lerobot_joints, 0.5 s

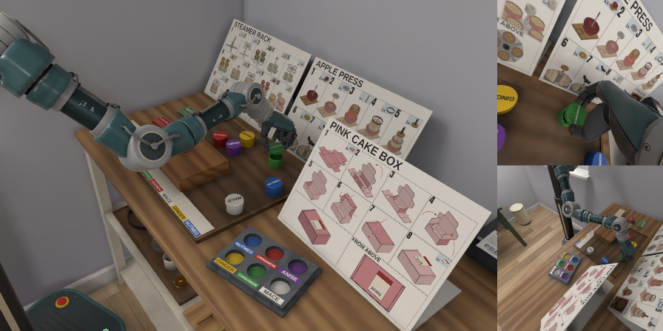R joints 26 36 -4 68 17 -62 28, 607 -488 80, 0 -1 -100, 82 -57 1, 41, tips 15 15 124, 24 71 125, 6 71 125, -10 43 56, -22 42 51. Torso joints 802. Base. Camera -353 -976 812, 68 42 -60, 53 -85 1
{"j1.pos": 25.8, "j2.pos": 36.3, "j3.pos": -3.6, "j4.pos": 67.6, "j5.pos": 17.1, "j6.pos": -61.7, "j7.pos": 27.8, "grip.pos": 43, "thumb_x.pos": 14.7, "thumb_y.pos": 14.6, "thumb_z.pos": 124.2, "index_x.pos": 24.0, "index_y.pos": 70.9, "index_z.pos": 125.5, "middle_x.pos": 5.6, "middle_y.pos": 70.5, "middle_z.pos": 125.2, "ring_x.pos": -9.7, "ring_y.pos": 42.6, "ring_z.pos": 56.1, "little_x.pos": -22.0, "little_y.pos": 42.0, "little_z.pos": 50.7, "t1.pos": 801.7, "forward.pos": 0.0, "left.pos": 0.0, "turn_left.pos": 0.0}

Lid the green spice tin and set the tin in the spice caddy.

{"j1.pos": 26.0, "j2.pos": 34.4, "j3.pos": -4.3, "j4.pos": 61.5, "j5.pos": 15.7, "j6.pos": -55.7, "j7.pos": 27.5, "grip.pos": 27, "thumb_x.pos": 18.6, "thumb_y.pos": 51.3, "thumb_z.pos": 114.3, "index_x.pos": 21.4, "index_y.pos": 51.7, "index_z.pos": 120.4, "middle_x.pos": 5.8, "middle_y.pos": 53.5, "middle_z.pos": 119.2, "ring_x.pos": -9.9, "ring_y.pos": 42.2, "ring_z.pos": 55.9, "little_x.pos": -21.3, "little_y.pos": 41.2, "little_z.pos": 51.4, "t1.pos": 801.7, "forward.pos": -0.2, "left.pos": -0.2, "turn_left.pos": 0.0}
